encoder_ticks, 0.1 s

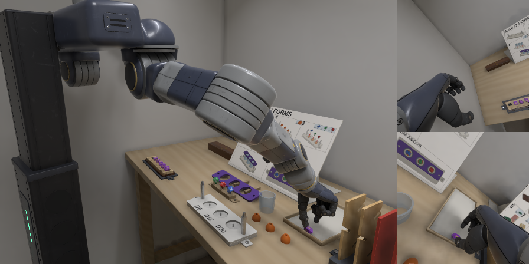R joints 98 82 -124 97 45 -26 48, 389 -478 39, 0 0 -100, 95 -30 0, 13, tips 15 27 125, 15 66 125, 6 43 74, -10 40 66, -21 39 59. L joints 95 104 -49 101 106 -90 15, 383 378 452, 0 -2 -100, -100 3 0, 54, tips 15 -12 124, 21 -81 126, 4 -82 125, -13 -82 122, -28 -84 109. Torso joints 630. Base. Camera -291 -759 469, 66 70 -26, 73 -69 -1
3165,2985,638,3157,2554,1747,2591,13,15,27,125,15,66,125,6,43,74,-10,40,66,-21,39,59,3126,3231,1496,3194,3255,1025,2224,54,15,-12,124,21,-81,126,4,-82,125,-13,-82,122,-28,-84,109,630,0,0,2048

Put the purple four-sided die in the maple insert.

3166,2970,634,3146,2542,1750,2589,13,15,27,125,15,67,125,6,43,74,-10,40,66,-21,39,59,3126,3231,1496,3194,3255,1025,2224,55,15,-12,124,21,-81,126,4,-82,125,-13,-82,122,-28,-84,109,630,0,0,2048
